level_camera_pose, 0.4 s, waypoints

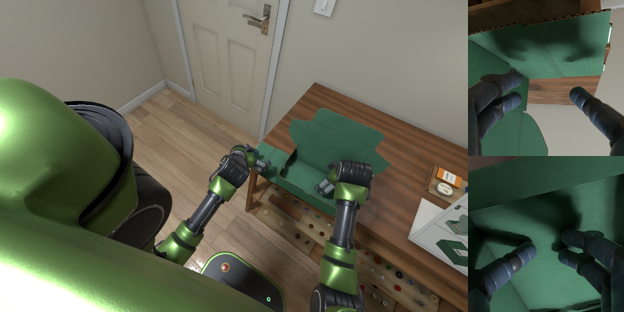R 345 732 343, -15 98 9, -67 -4 -74, 23, tips 0 -18 143, 12 24 144, -12 19 146. L 106 687 436, 64 67 38, -51 1 86, 48, tips 0 33 145, 12 -33 147, -12 -32 147. Base. Head 33 57. Camera 1550, 0 84 54, 100 0 0
R586683336485598509433496426023t500500500i500500500m500500500 L527672359564567538449501586048t500500500i500500500m500500500 B500500500 E500500

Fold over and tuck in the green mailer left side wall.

R586687335484598508433495426026t500497502i500498502m500501500 L518687347552559561424500565050t500501500i500499500m500499500
